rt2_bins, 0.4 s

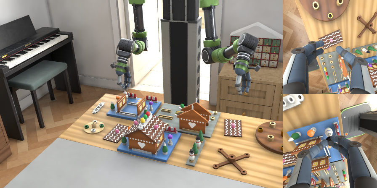R 416 -173 119, -8 2 -100, -98 17 8, 7, tips 0 -13 145, 12 10 146, -12 12 147. L 449 489 204, 17 12 -98, 95 -29 12, 30, tips 0 24 145, 12 -23 146, -12 -24 147. Base. Camera 1863 635 951, -79 -39 -48, -41 91 -7

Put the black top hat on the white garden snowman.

0 128 127 125 128 128 128 255 128 128 128 128 128 128 128 128 128 128 128 128 128 128 128 194 128 128 128 128 128 128 128 128 128 128 128 128
